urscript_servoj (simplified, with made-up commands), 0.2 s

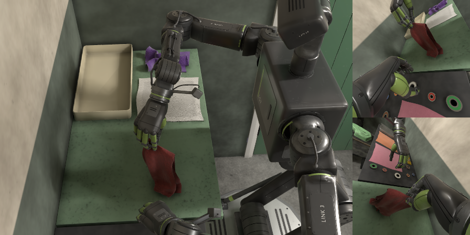R joints 90 25 -82 109 73 -55 27, 440 80 1055, 9 15 -98, 46 87 18, 1, tips 15 34 124, 22 49 125, 3 49 126, -12 47 122, -27 49 109. L joints 76 83 -80 109 119 -51 -46, 428 299 982, 8 -15 -99, -50 85 -17, 50, tips 15 -14 125, 21 -79 126, 4 -80 126, -12 -80 122, -28 -81 110. Torso joints 425. Base. Camera 415 799 1959, -4 -67 -74, -100 6 0
right: servoj([1.5752, 0.4405, -1.4251, 1.9048, 1.2686, -0.9517, 0.4714])
right: rq_move(254)
right: set_thumb([0.015, 0.034, 0.124])
right: set_index([0.022, 0.049, 0.125])
right: set_middle([0.003, 0.049, 0.126])
right: set_ring([-0.012, 0.047, 0.122])
right: set_little([-0.027, 0.049, 0.109])
left: servoj([1.3300, 1.4446, -1.3900, 1.8987, 2.0753, -0.8842, -0.8047])
left: rq_move(122)
left: set_thumb([0.015, -0.014, 0.125])
left: set_index([0.021, -0.079, 0.126])
left: set_middle([0.004, -0.080, 0.126])
left: set_ring([-0.012, -0.080, 0.122])
left: set_little([-0.028, -0.081, 0.110])
set_torso([0.425])
set_base([0.000, 0.000, 0.0000])

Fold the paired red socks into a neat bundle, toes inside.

right: servoj([1.4749, 0.5521, -1.4393, 2.0182, 1.1078, -0.8255, 0.5186])
right: rq_move(255)
right: set_thumb([0.020, 0.071, 0.105])
right: set_index([0.018, 0.026, 0.113])
right: set_middle([0.005, 0.036, 0.119])
left: rq_move(121)
left: set_little([-0.028, -0.081, 0.109])
set_base([0.000, 0.000, -0.0002])
